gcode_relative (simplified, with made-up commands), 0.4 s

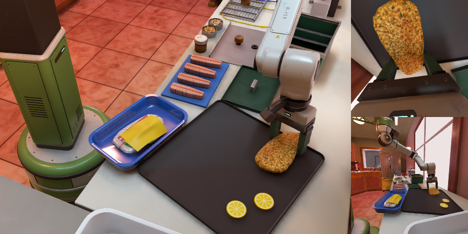R 710 -286 871, 8 -7 -99, -76 64 -11, 70. Base. Camera 497 -942 1559, -9 72 -69, 99 12 0

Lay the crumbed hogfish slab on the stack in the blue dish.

G91 G1 X-7.9 Y-6.8 Z0.0 A0.1 B-0.2 C-15.6 S68.1
